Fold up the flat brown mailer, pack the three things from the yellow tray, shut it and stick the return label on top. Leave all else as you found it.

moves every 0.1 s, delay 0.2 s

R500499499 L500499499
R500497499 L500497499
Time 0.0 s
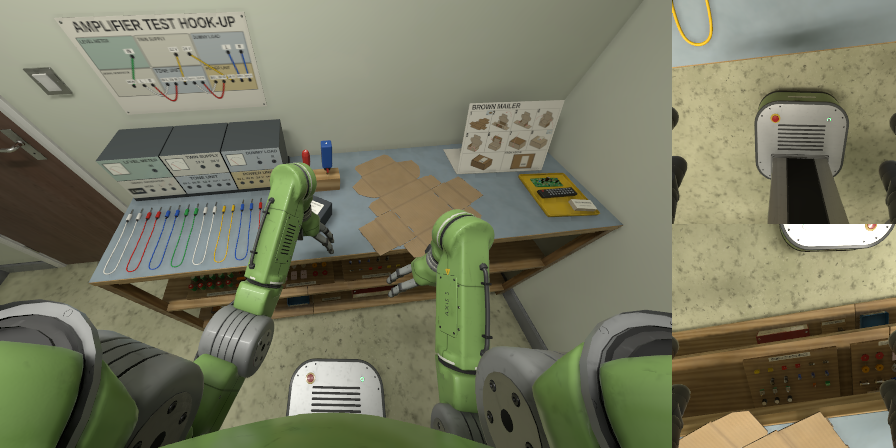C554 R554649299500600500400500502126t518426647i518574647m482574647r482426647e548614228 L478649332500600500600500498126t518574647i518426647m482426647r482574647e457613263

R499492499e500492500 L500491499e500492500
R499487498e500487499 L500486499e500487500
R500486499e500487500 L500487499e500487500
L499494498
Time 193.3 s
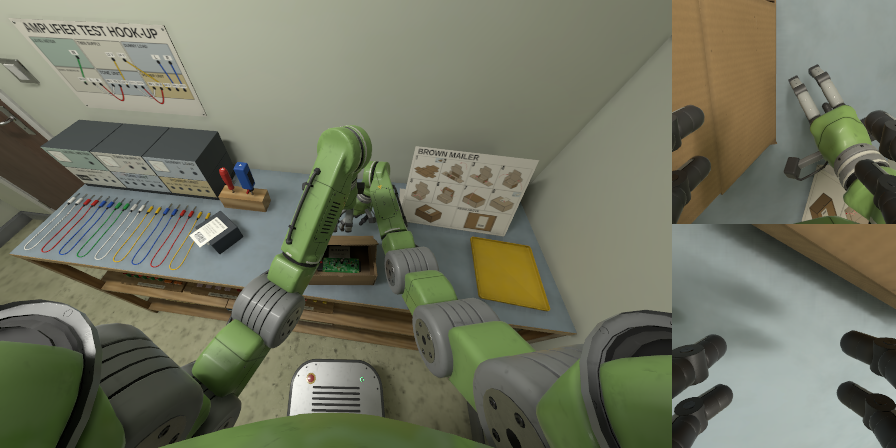C554 R513681375472596501415476453070t518457645i518543645m482543645r482457645e541620298 L504625346500596527502473596100t518558646i518442647m482442647r482557647e470606273

hold
R500499498
R500499497
hold
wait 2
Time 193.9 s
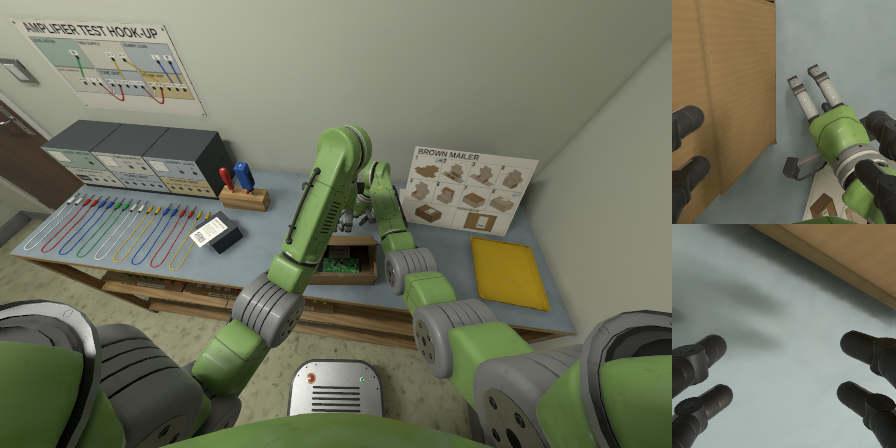C554 R513681375472596501415476453070t518457645i518543645m482543645r482457645e541621298 L504625346500596527502473596100t518558646i518442647m482442647r482557647e470606273

R501509494500498500500e501508498 L502510482500499500500
R502517489 L504521467500498500500
R502514487 L503524467498498500500
R501502491500499500500 L501520476496499500500
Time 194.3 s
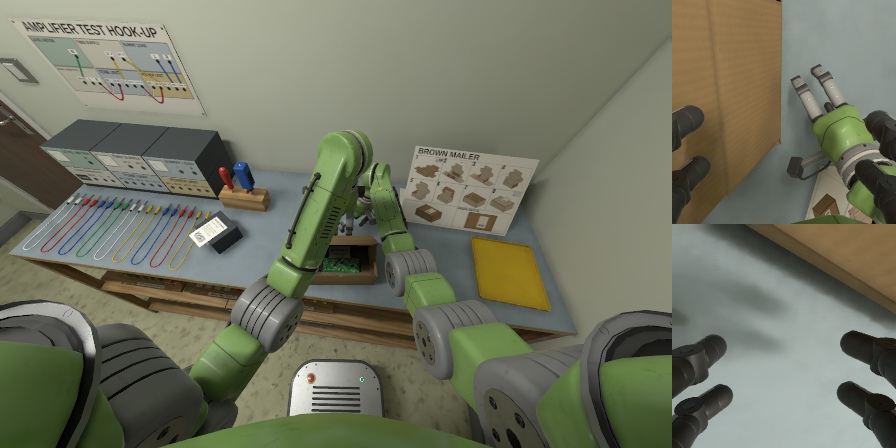C554 R513681374472596501416476452070t518457645i518543645m482543645r482457645e541621297 L504625344500596527502473596100t518558646i518442647m482442647r482557647e470607271

L500528477494500500500
L500537475493500500500e491515485
L500543475492500500500i500499499e489515484
L500545478492500500500e491514485
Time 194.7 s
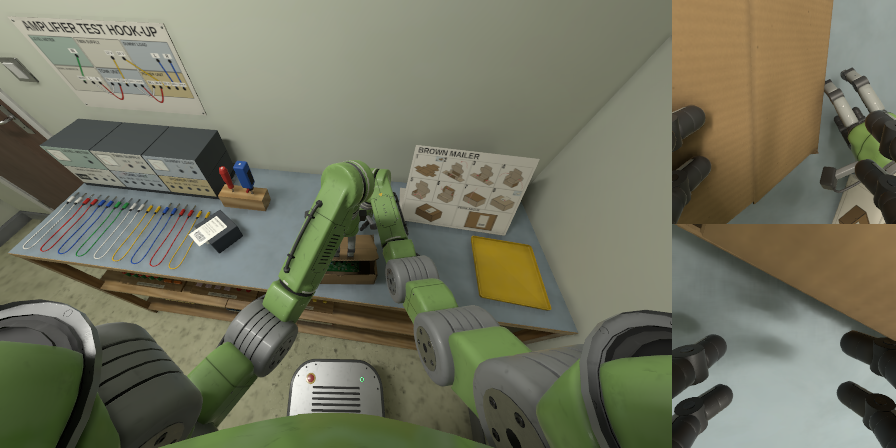C554 R514684371472596500417476450070t518457645i518543645m482543645r482457645e542624295 L505637332500598522500478598100t518558646i518443647m482442647r482557647e467613264

Re500500501 L499546481492500500500e494518492
L499545485491500500500
L500541491490500500500m500498499
L500537495492500500500
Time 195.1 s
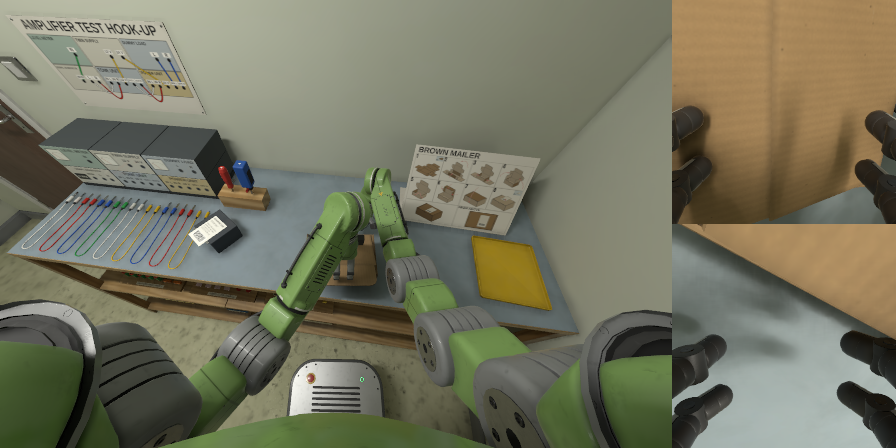C554 R514684371472596500417476450070t518457645i518543645m482543645r482457645e542624295 L505655323500599510500490599100t518558646i518442646m482443647r482557647e463619258

L500533495501500500500
L499528494510500500500m500498500
L499520494516500500500
L499513497518500499500
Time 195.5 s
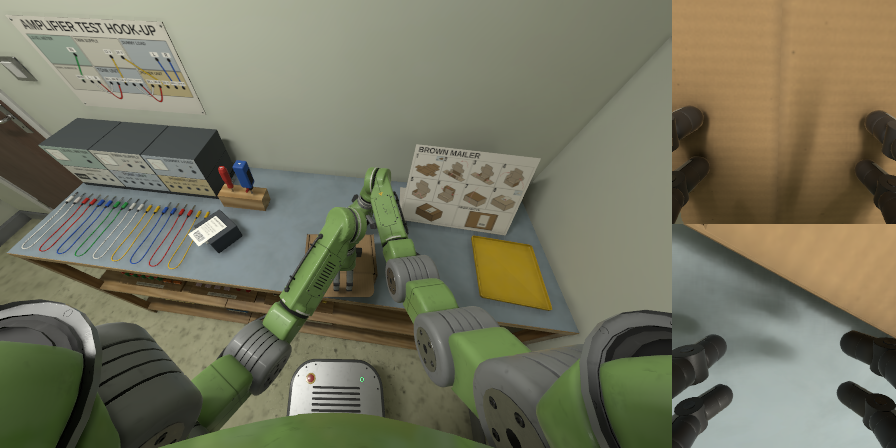C554 R514684371472596499417476451070t518457645i518543645m482543645r482457645e541623294 L505670320499600505500495600101t518558646i518442646m482442646r482557647e463626257

R499499498 L499510500517500499500i500500501
L500508504515500500500
L500506506512500501500i500501501m500501501
L500503507509500500500
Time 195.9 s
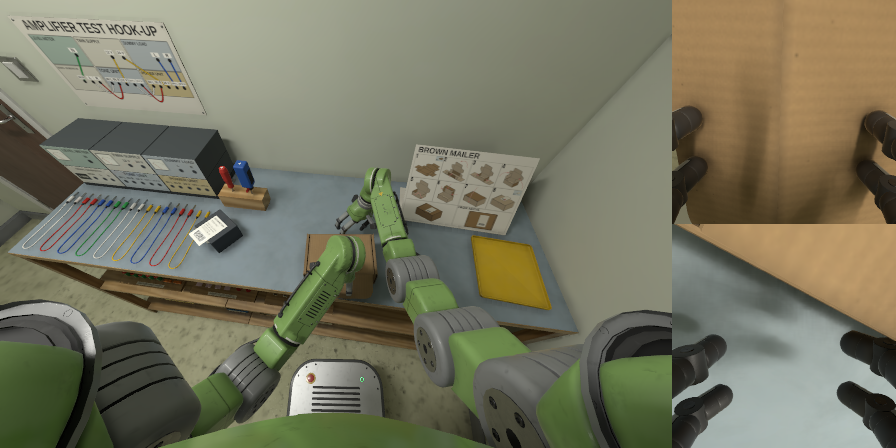C554 R514683371472596500417476450070t518457645i518543645m482543645r482457645e542624295 L505675322500596527500473596101t518558646i518441646m482440646r482558647e457634249

L499501505506500500500i500503501m500502501
L499499500503500500500m500504501
Ri500501500 L499493489497500500500
L499486479493500500500i500505501m500505501
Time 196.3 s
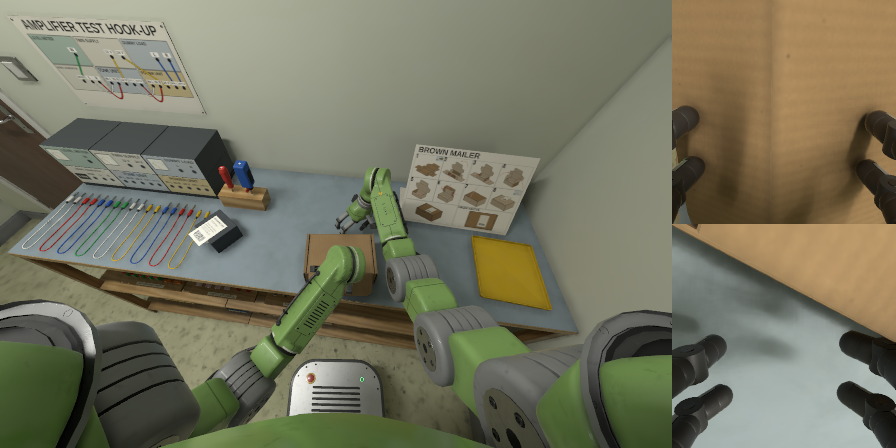C554 R514684371472596500416476451069t518457645i518542645m482543645r482457645e541623295 L505676323500593536500464593103t518558646i518439646m482439646r482558647e455636245

L500482472496500501500m500504500
L500482471503500501500m500501500
Ri500501500 L500484479510500500500i500499500m500499500
L499486490515500500500
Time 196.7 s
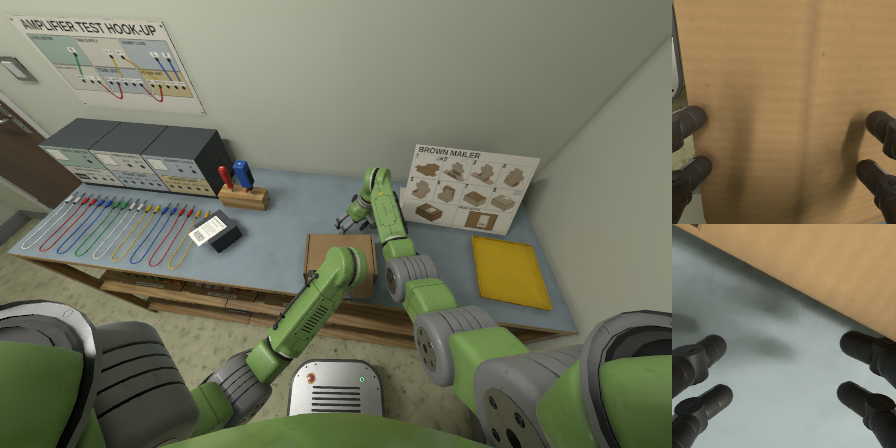C554 R514684371472596499417476451070t518457645i518543645m482543645r482457645e541623294 L505670314500595531500469595098t518558646i518444647m482444647r482558647e454634243

L500491497511500500500
hold
Li500499499
hold
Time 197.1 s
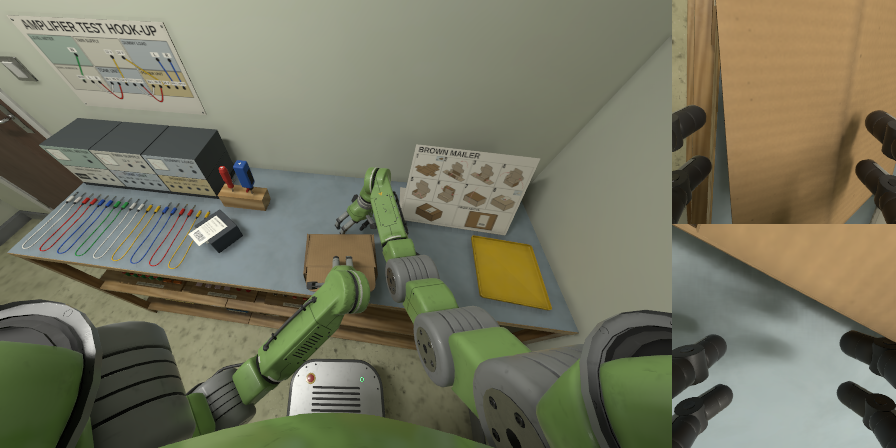C554 R514684371472596500416476451069t518457645i518543645m482543645r482457645e542623295 L504666311500589545500455589099t518558646i518443647m482443647r482558647e448635238

hold
hold
L499509512498500500500
L500514525497500500500
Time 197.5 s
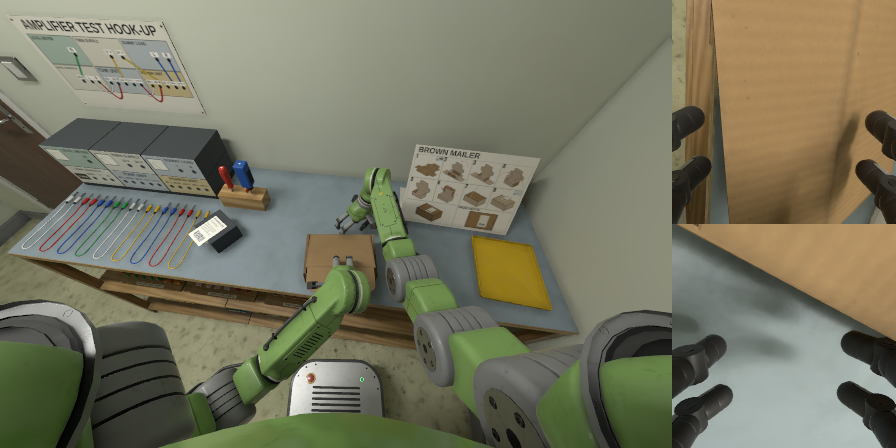C554 R514684371472596499417476451070t518457645i518543645m482543645r482457645e541623295 L505666311500589545500455589100t518558646i518442646m482443647r482558647e447635237

L500499529499500500500
L500479526503500500500
L500478525504500500500
L500489527504500500500m500501500
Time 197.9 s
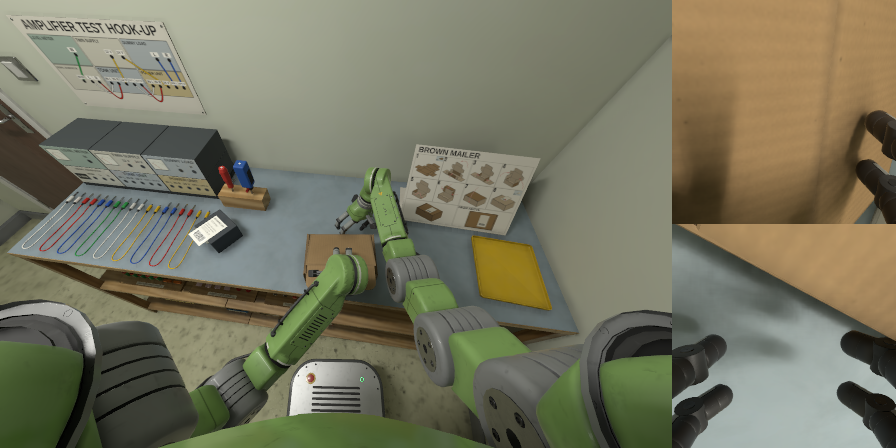C554 R514684371472596500416476451070t518457645i518543645m482543645r482457645e541623295 L505667320500590543500457590100t518558646i518442646m482441647r482558647e452636241

Ri500501500 L499498532503500500500i500501501
L500500535504500500500m500503501
Ri500503500 L500499536509500500500i500502501m500504501
Ri500503500 L500499534515500500500
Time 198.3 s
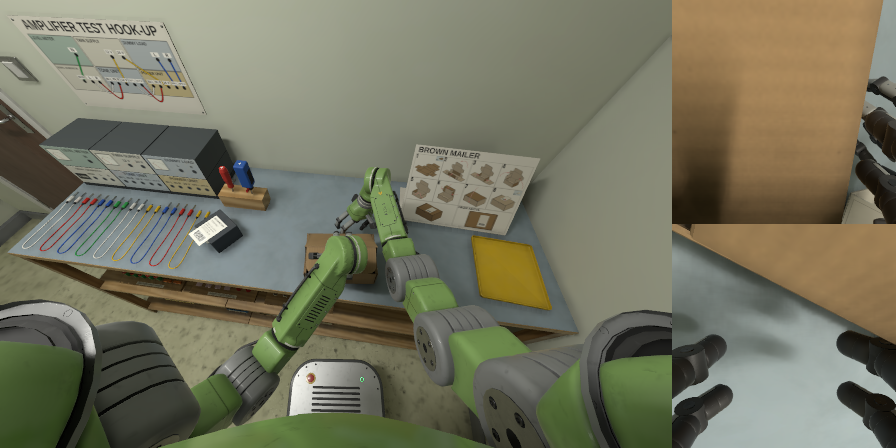C554 R514683372473596500416476451067t518457645i518541645m482543645r482457645e542623295 L505662331500588547500453588102t518558646i518441646m482440646r482558647e457635247

Ri500503500 L499497528519500500500i500502501
L499496522520500500500m500503501
L499494517520500500500i500502500m500503500
L500495512517500500500i500502500m500502500
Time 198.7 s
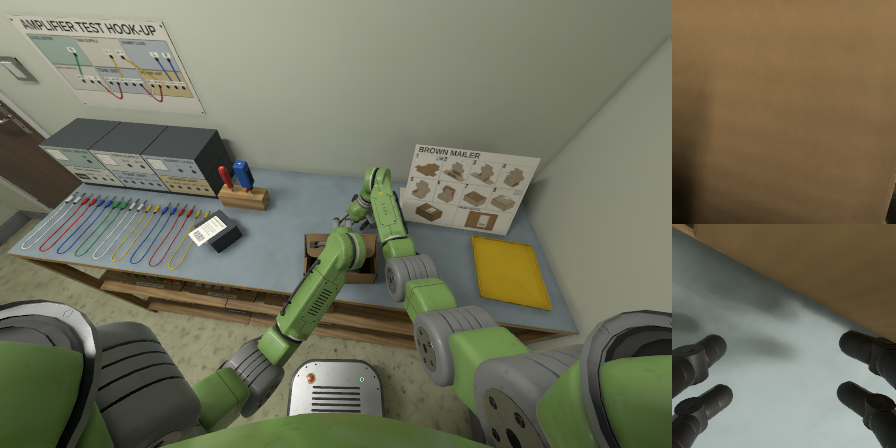C554 R514684371472596499416476451069t518457645i518542646m482543645r482457645e541623295 L505662346500577564500436577101t518558646i518442647m482442647r482558647e458637249

Ri500503499 L500500496501500500500
L500504480482500500500
L500503470472500500500
L500498467472500500500m500500501
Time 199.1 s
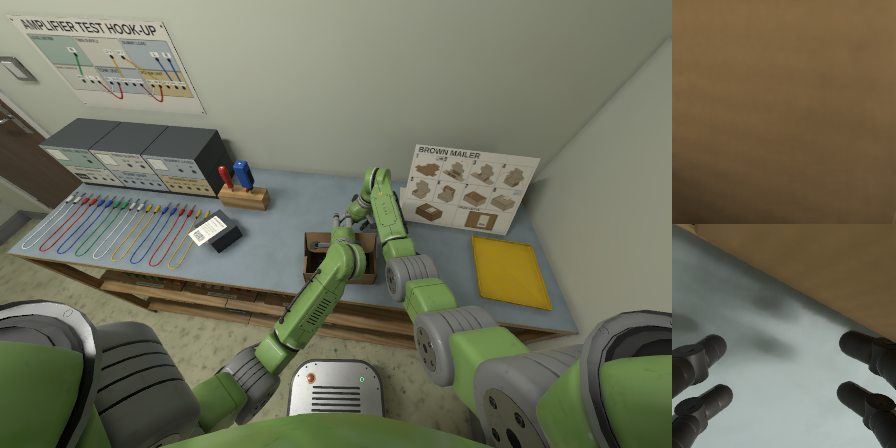C554 R514684371472596499416476451069t518457645i518542645m482543645r482457645e542623295 L505661348500570571500429570099t518558646i518443647m482444647r482558647e456639247

Ri500503500 L500491469475500500500i500499500
L500484472478500500500m500499500
L501482471484501500500
Re500499502 L501485470490501500500e499484497
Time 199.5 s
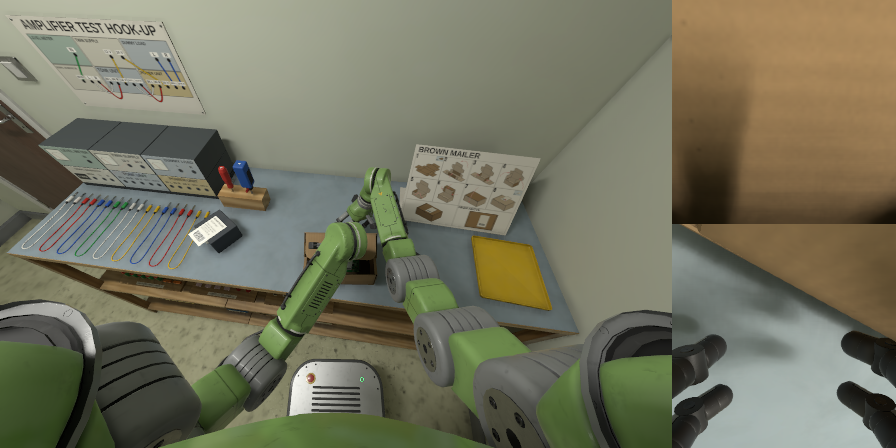C554 R514684371472596499416476451070t518457645i518544645m482543645r482457645e541623294 L504660335500591542500458591099t518558646i518443647m482443647r482558647e460634252

L500492477495500500500m500499500
L500497489
Ri500500501
hold
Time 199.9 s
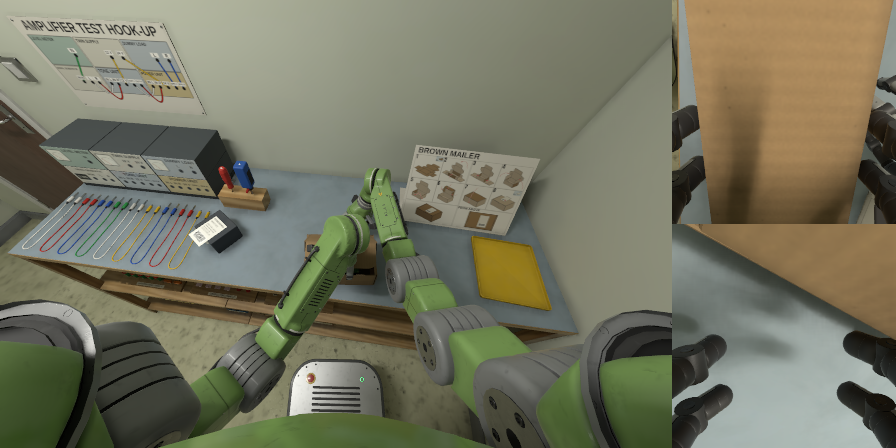C554 R514684371472596499417476451071t518457645i518545645m482543645r482457645e541624295 L504655326500595532500468595100t518558646i518443647m482442647r482558647e460628252

hold
Ri500499500
Ri500498500 L500489495498500500500t500494501i500504500m500505500r500495500
L500471489495500500500t500488501i500510500m500510500r500490500
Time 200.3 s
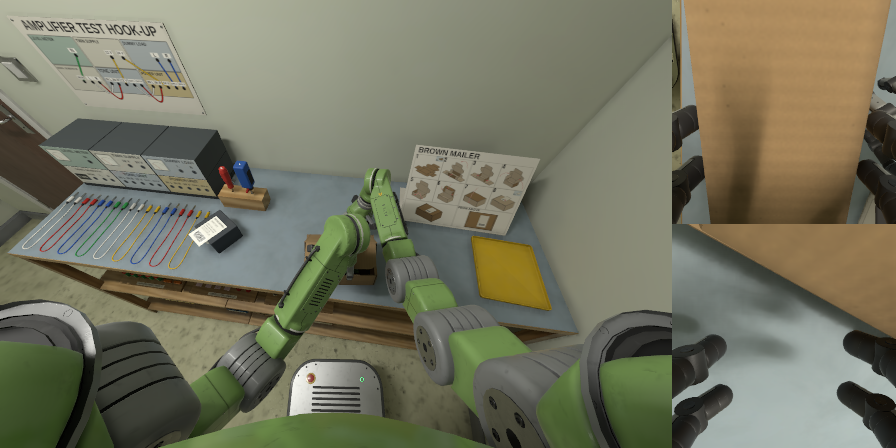C554 R514684371472596499417476451071t518457645i518545646m482543645r482457645e541624294 L505655326500595531500469595100t518558646i518443647m482442647r482558647e460628252

L500462491492500500500i500511500m500511500r500489500
L500468499490500500500t500492500i500511500m500511500r500489500
L500481509489500500500i500504500m500504500r500496500
L500492518489500500500t500497500i500504500m500504500r500496500
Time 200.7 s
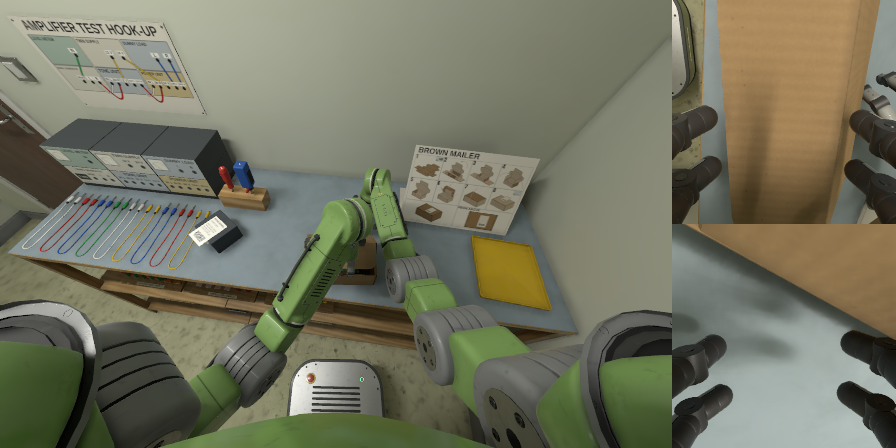C554 R514684371472596500417476450070t518457645i518543646m482543645r482457645e542624295 L505646323500597525500475597082t518548647i518450647m482450647r482550647e462622254

L500499517492500500500t500499500i500511499m500511499r500489499
L500500509496500500500t500484498i500533493m500533493r500467493
Lt500500499i500499500m500499500r500501500
L499499498t500502500m500491501r500509501
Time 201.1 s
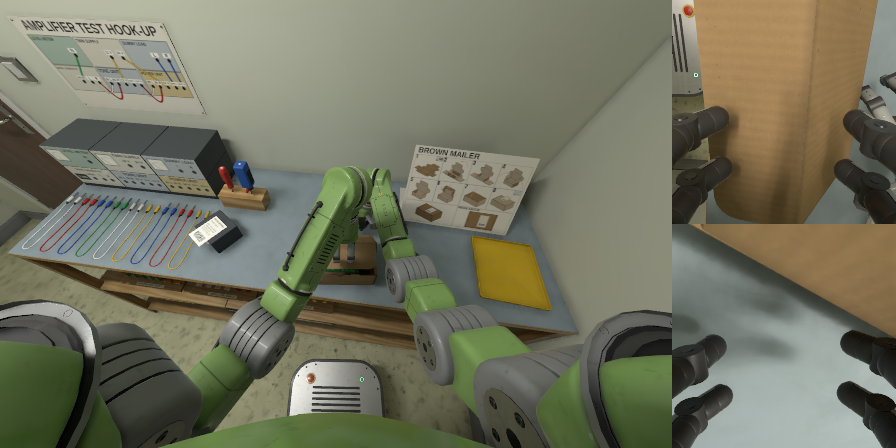C554 R514684371472596500417476451070t518457645i518543646m482543645r482457645e541624294 L505642328500599511500489599071t518544647i518458647m482457647r482543647e466612263

hold
Lm500492500
hold
L500501501
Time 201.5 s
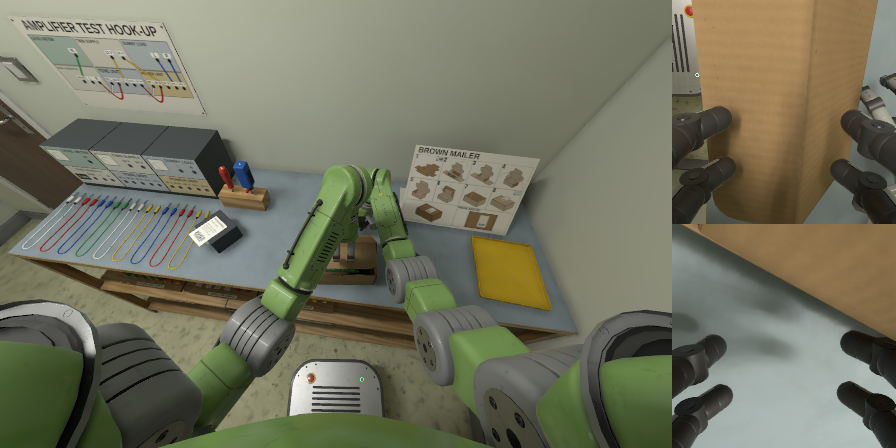C554 R514684371472596500417476450070t518457645i518543646m482543645r482457645e542624295 L505642329500599510500490599069t518543647i518458647m482459647r482541647e466611264

L499505505499500500500r500501500
L499509506497500500500
L499513504493500500500
Re500500501 L499515501489500500500e503491513
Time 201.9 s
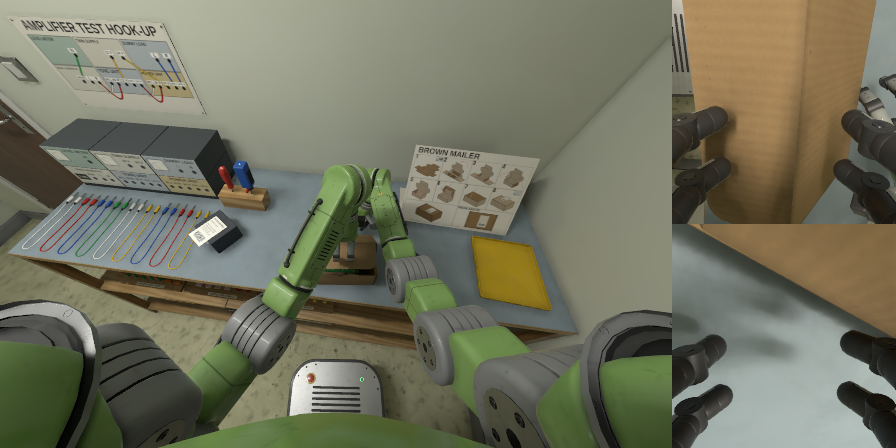C554 R514684371472596500417476451070t518457645i518543646m482543645r482457645e541624294 L504643331500600509500491600070t518543647i518457647m482457646r482542647e466612264

L499515500488500500500e503489515
L500517500492500500500e502496510
R500499499 L500521501502500500500e498512496
Re500500501 L500524503508500499500
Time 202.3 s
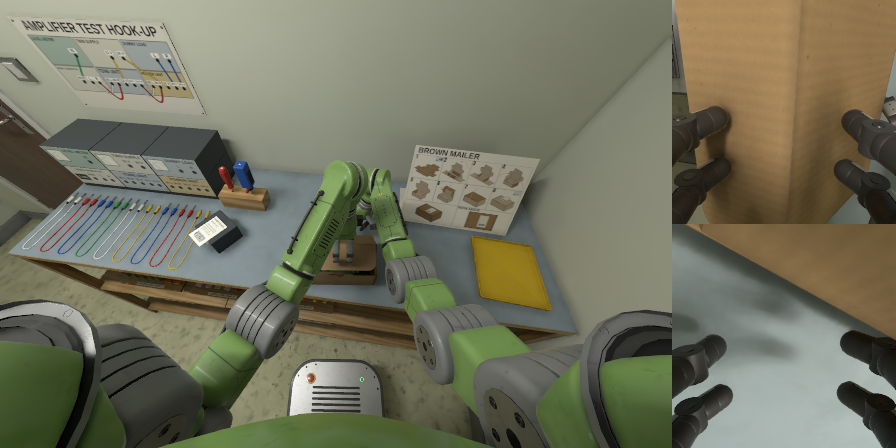C554 R514684371472596500417476451070t518457645i518543646m482543645r482457645e541624294 L504649331499600496500504600071t518543647i518457647m482457646r482543647e468609270

L499524504505500499500i500501500
L499521504500500500500m500502501
L499519502i500502500
Ri500500499 L500514500501500500500i500503500m500504501
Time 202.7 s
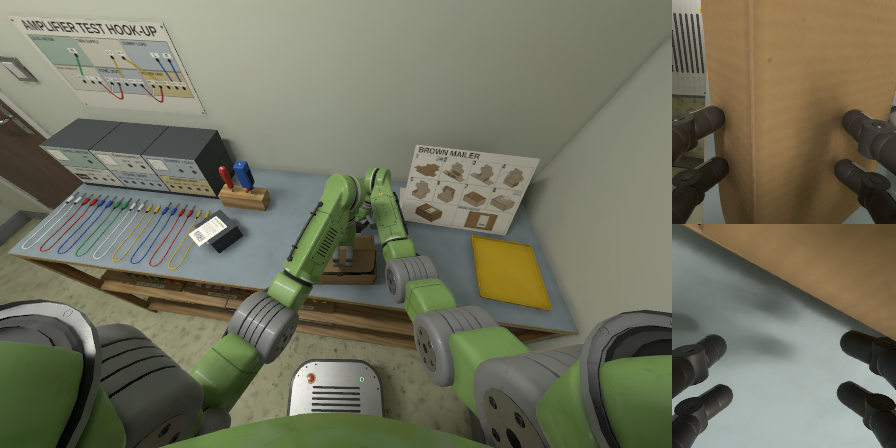C554 R514684371472596500417476450070t518457645i518543646m482543645r482457645e542624295 L504659333500600499500501600072t518543647i518455647m482455646r482543647e467615269

L500512497503500500500m500505500
L499512494505500500500i500505500
L499512493506500500500m500506500
Ri500501500 L499513492508500500500t500499500
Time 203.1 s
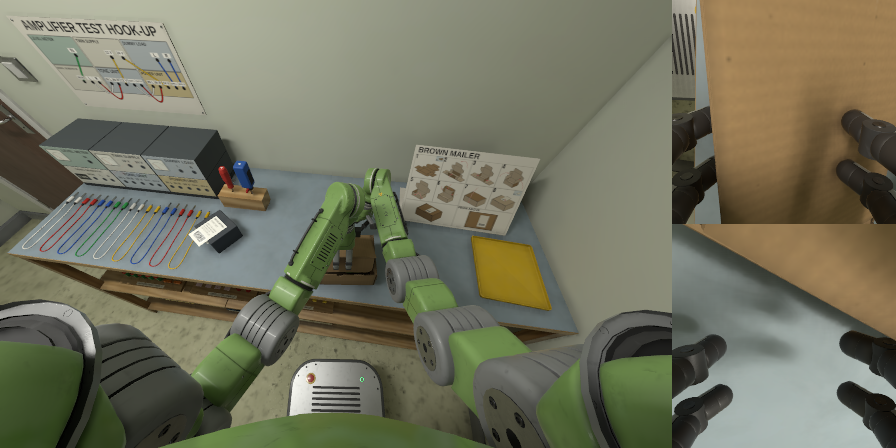C554 R514684371472596499417476451069t518457645i518542645m482543645r482457645e541624295 L504664333499600500500500600073t518543647i518454647m482454647r482544646e467618268

L500513492510500500500i500505499m500506499r500497500
L500511492509500500500i500505499m500506499
Lm500506499r500496501
L499503497i500504500m500506499r500494501
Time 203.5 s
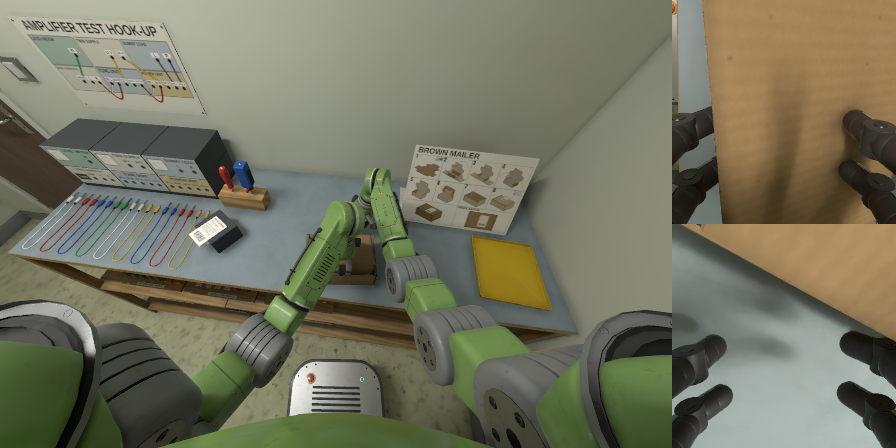C554 R514684371472596500417476451069t518457645i518543645m482543645r482457645e541624295 L504668331500599515500485599072t518544647i518456647m482456647r482546646e464624260

Lt500497500
Lt500496500r500493500
L500498495500500500500r500492500
L500488485504500500500
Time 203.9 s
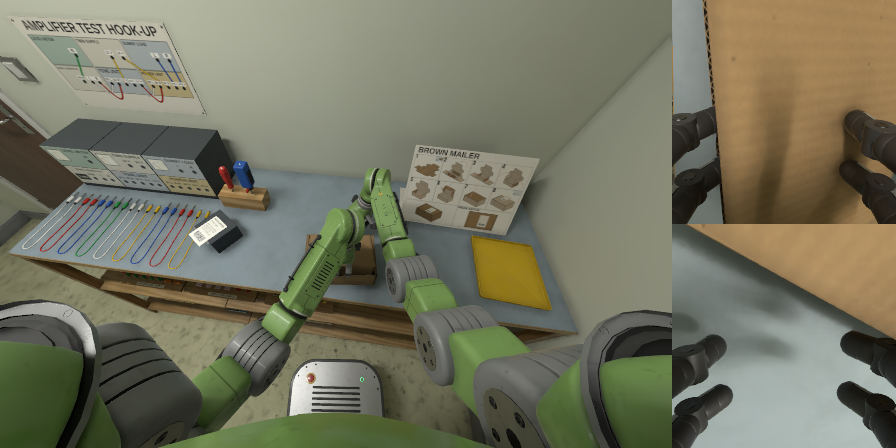C554 R514684371472596500417476451070t518457645i518543645m482543645r482457645e541624295 L504669331500598518500482598072t518545647i518457646m482457646r482546647e462626257

L499480475t500496500m500505500r500492500
L499480472494500500500t500498500i500501500m500501500r500497500
L500490475485500500500t500501500i500498500m500497501r500502500
L500505484481500501500t500502500i500497500m500496501r500504500
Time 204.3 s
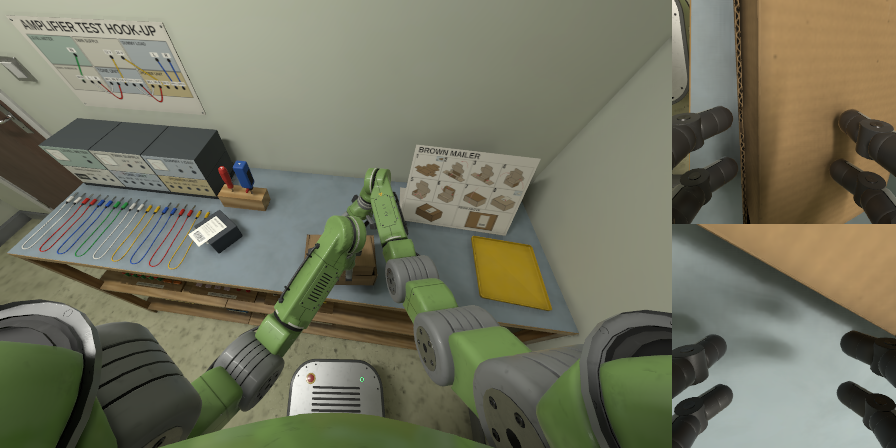C554 R514684371472596499417476451070t518457645i518543645m482543645r482457645e541624294 L504664324500598522500478598065t518541647i518460646m482462646r482539647e460626252

L501515491483500500500r500504500
L500518496488500500500m500498500
L500516497493500500500r500502500
L499513497
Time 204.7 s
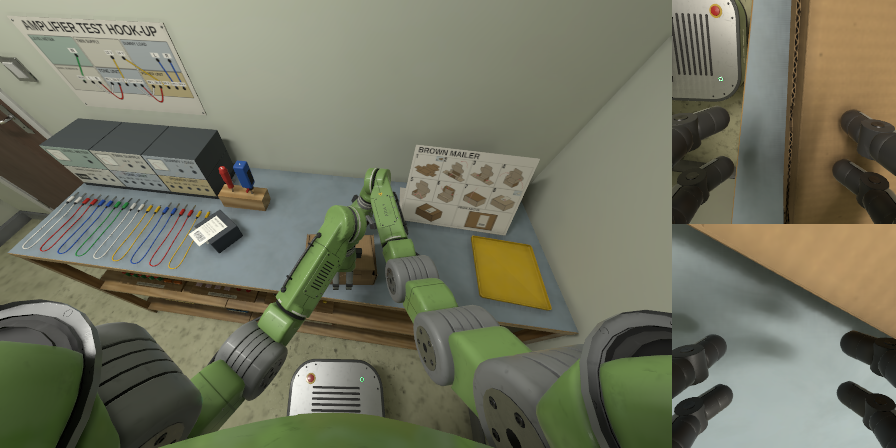C554 R514684371472596500417476451070t518457645i518543645m482543645r482457645e541624295 L504667318500600499500501600069t518542647i518458646m482458647r482542646e462622256

L499510498
hold
L500496499
L500480498501500500500
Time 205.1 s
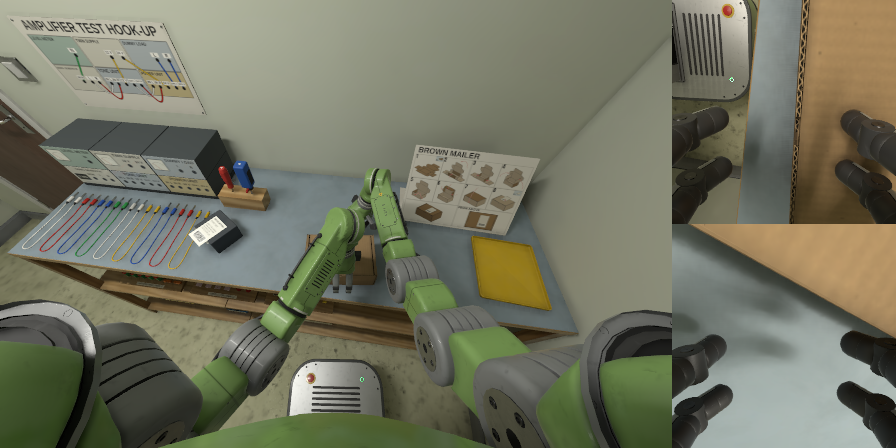C554 R514684371472596500417476451070t518457645i518543645m482543645r482457645e541624294 L504671317500600495501505600069t518543647i518458646m482457647r482543646e462623257

L500472498502500500500
L500480498
Lr500499500
hold
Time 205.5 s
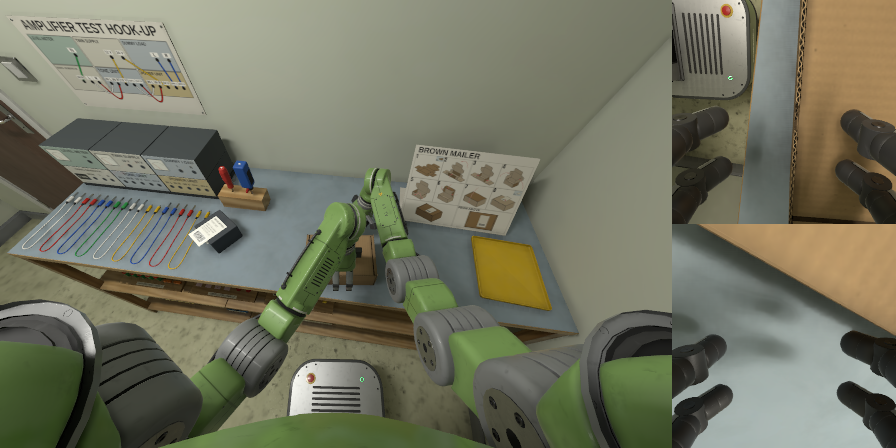C554 R514684371472596499417476451070t518457645i518543645m482543645r482457645e541624294 L504665317500600496500504600069t518543647i518458646m482457647r482544646e462621257

hold
hold
hold
L499500499
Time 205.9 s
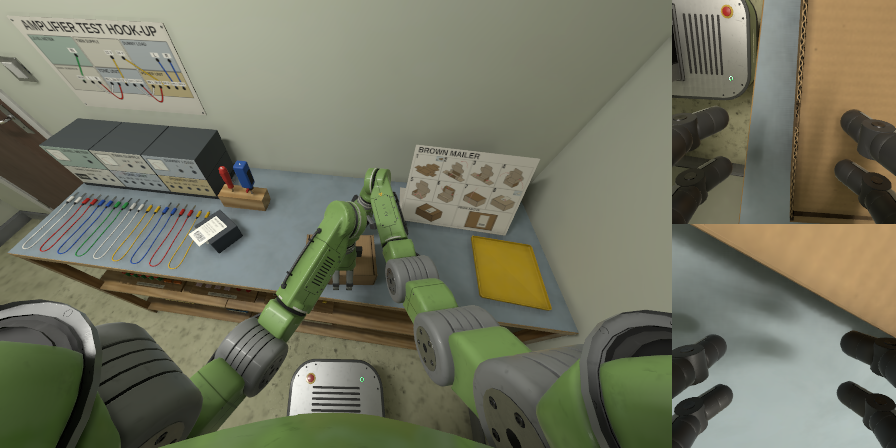C554 R514684371472596500417476451070t518457645i518543645m482543645r482457645e541624295 L504664317500600496500504600069t518543647i518458646m482457647r482543646e462620257

hold
L500500499
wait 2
R499494505 L492493503512505498500t500498500i500502500m500502500r500498500
R499485510 L483486507524510496500t500493500i500507500m500507500r500493500
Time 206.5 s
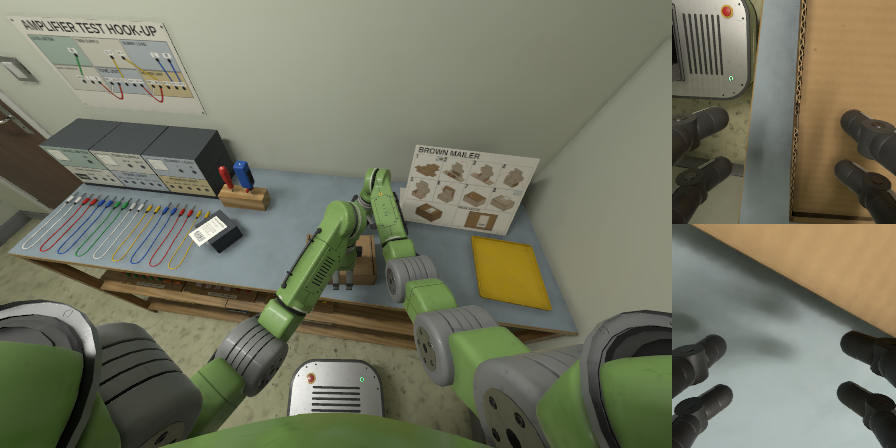C554 R514684371472596500417476451070t518457645i518543645m482543645r482457645e541624295 L504664317500600496500504600069t518543647i518458646m482457647r482543646e462620257

R497467511 L478482508533514496500t500488500i500512500m500512500r500488500
R497453508 L477483509537516497500t500488500i500512500m500512500r500488500
R504446502 L478485509539516499500t500488500i500512500m500512500r500488500
R514450494 L478487511541515501500t500496499i500506499m500506499r500494499
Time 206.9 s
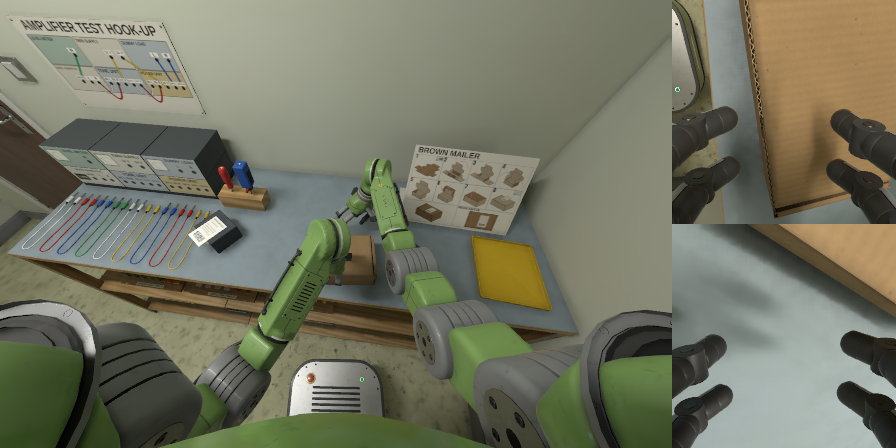C554 R513675375472596500417476451070t518457645i518543645m482543645r482457645e541620298 L498659321506595530515470594053t518534647i518465646m482465647r482535646e455626246

R527463482 L478488512542513503500t500485496i500521494m500522494r500478494
R538476473 L478489512541512504500t500497500i500503500m500504500r500497500
R544486467 L479489512534509504500t500493499i500509498m500510498r500491498
R545490465499500499500 L480489512526506503500t500505502i500493503m500493503r500507503
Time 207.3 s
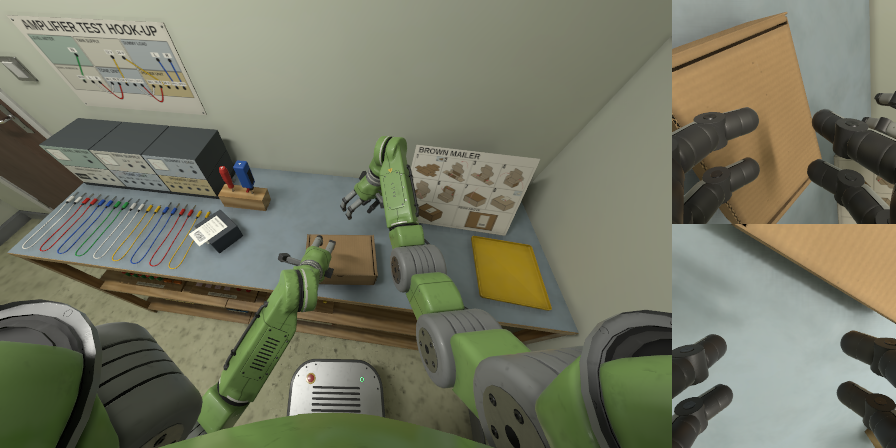C554 R521657371472596501416476450070t518457645i518543645m482543645r482457645e544617298 L489653328516566574532426559024t518521645i518481644m482481644r482519644e439633223

R545493465500500497500 L487493508515503502500
R545494465500500496500 L494498503r500505502
R544493465499500495500
R545493465499500494500 L499500499501499500500m500499500
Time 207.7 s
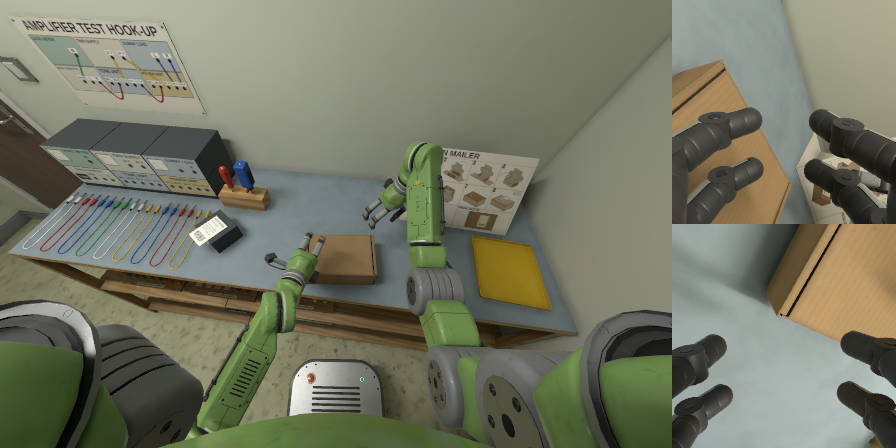C554 R538653358474597502416479451070t518457645i518543645m482543645r482457645e551620287 L483648332520542589539414532030t518523646i518477646m482478647r482523646e434633210

R545494465499499494500
R546496466500499494500
R548498468500500494500
R549500470500500494500
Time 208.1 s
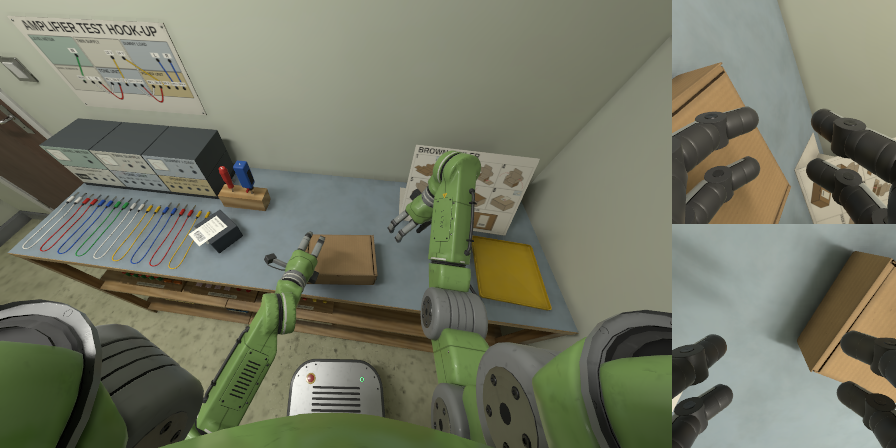C554 R557650344481598503415485450070t518457645i518543645m482543645r482457645e555617274 L482648332520541589539413531032t518524646i518476646m482476647r482524647e434633209

R550503471500500494500 L500500500
R550504473500500494500
R551504473500500494500e506490484 Le500501500
R551504473500500494500
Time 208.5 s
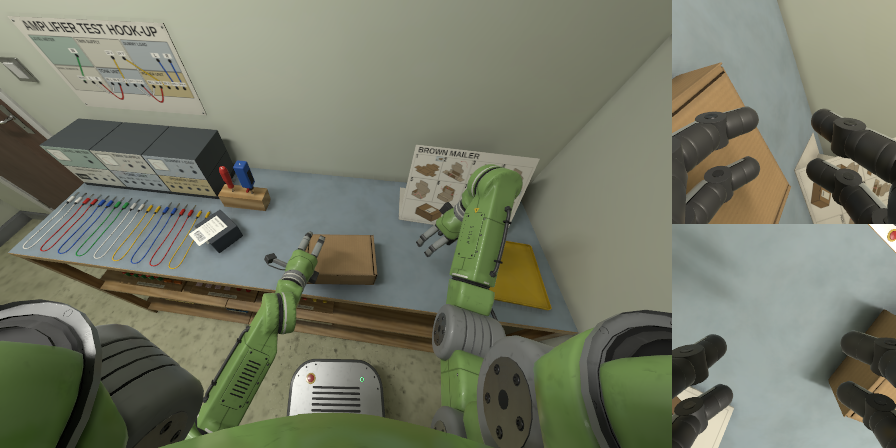C554 R577650333488599505414492450070t518457645i518543645m482543645r482457645e558616264 L482648333520541589539413531032t518524646i518476646m482476647r482524647e434633210

R550504473500500494500
R550504474500500494500
R551504474501500494500
R551504474501500494500
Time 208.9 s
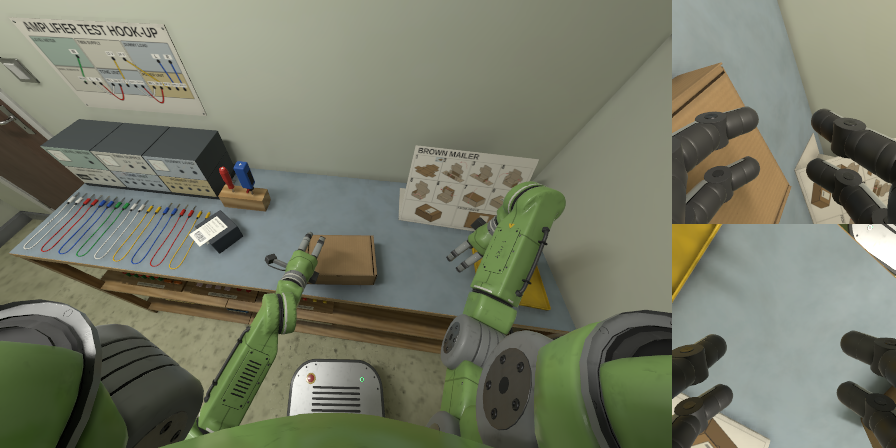C554 R595652324495600505413498450070t518457645i518543645m482543645r482457645e561614258 L482649333520541589539413531032t518524646i518476646m482476647r482524647e434634210

R551504474501500494500
R546503476500500494500
R530502483
hold
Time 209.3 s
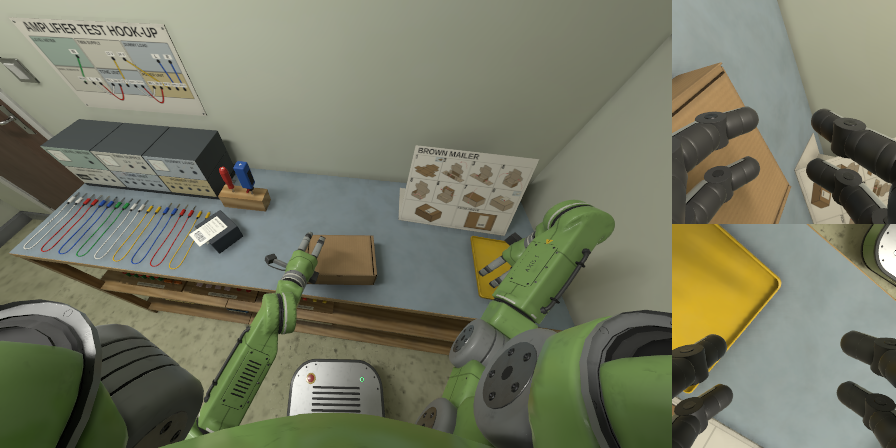C554 R616654314502600507413505450070t518457645i518543645m482543645r482457645e565615256 L482649333520541589539413531032t518524646i518476646m482476647r482524647e434634210

R501500498
hold
hold
hold
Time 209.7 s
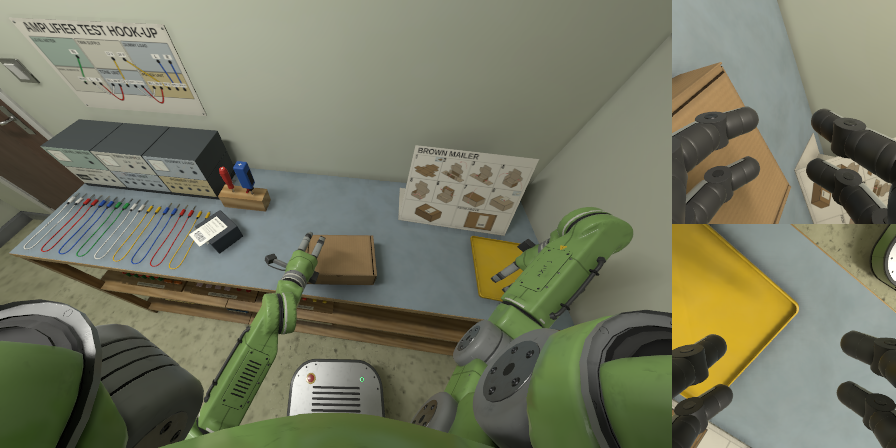C554 R623655310505600507414507450070t518457645i518543645m482543645r482457645e567616255 L482649333519541589539413531032t518524646i518476646m482476647r482524647e433634210

R500499500
hold
R499499500
hold
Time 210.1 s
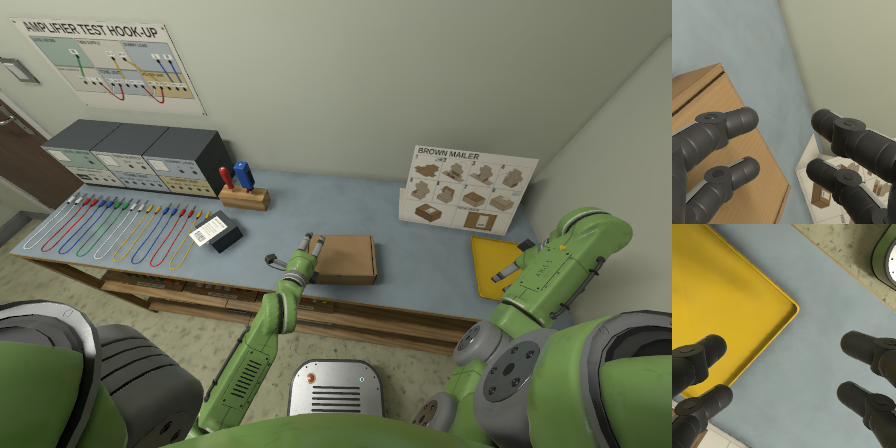C554 R624654310505600506414508450070t518457645i518543645m482543645r482457645e567616255 L482649333519541589539413531032t518524646i518476646m482476647r482524647e433634210

hold
hold
B500503501
B501509502
B504518504
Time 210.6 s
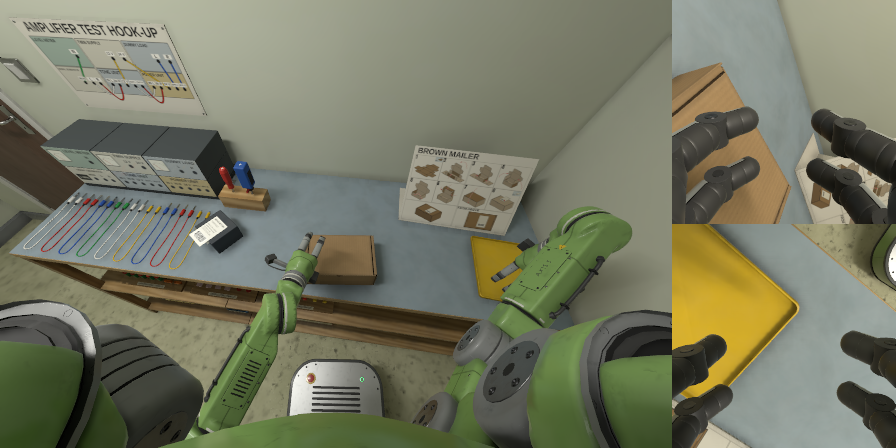C554 R624654310505600506414508450070t518457645i518543645m482543645r482457645e567616256 L482649333519541589539413531032t518524646i518476646m482476647r482524647e433634210

B506528507
R495498501 B508538510
B509546512
B511553513
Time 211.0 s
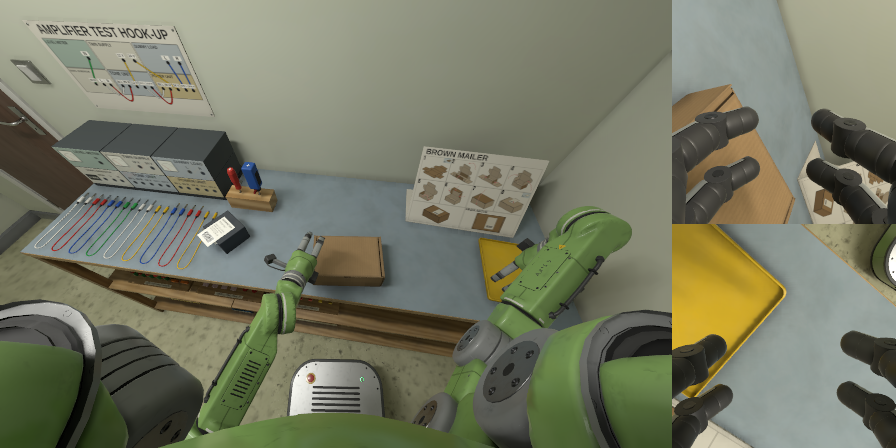C554 R622655310505600507414507450070t518457645i518543645m482543645r482457645e566616255 L481649333519541589539413531032t518524646i518476646m482476647r482524647e433634210

B512559514
B513564515
B513568517
B514570517
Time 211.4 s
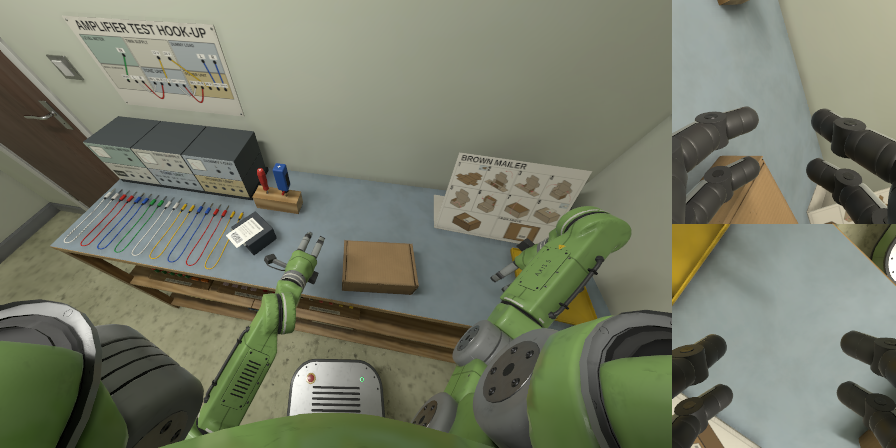C554 R623655310505600506414508450070t518457645i518543645m482543645r482457645e570616254 L482649333519541589539413531032t518524646i518476646m482476647r482524647e436633209

B514570517
B514568517
B513566517
B512562516
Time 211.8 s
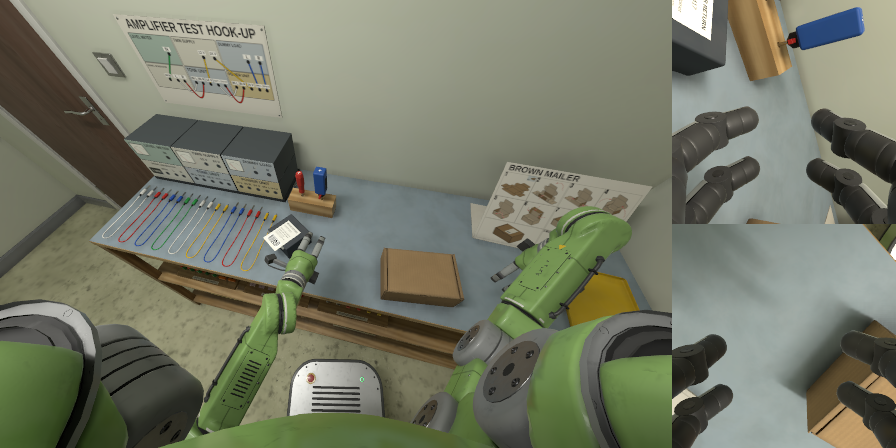C554 R624654310505600506414508450070t518457645i518543645m482543645r482457645e571616254 L482649333519541589539413531032t518524646i518476646m482476647r482524647e437634209

B511556514
B510550512
B509542510
B507534508
